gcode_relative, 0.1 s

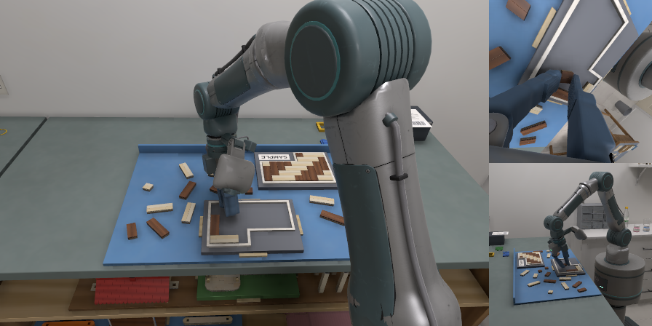R 469 94 55, -33 -4 -94, -94 -8 34, 18. Base. Camera -37 245 597, 75 -26 -61, -30 -95 4

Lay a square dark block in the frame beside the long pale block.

G91 G1 X-18.5 Y0.1 Z-1.1 A0.1 B0.0 C-4.8 S16.1
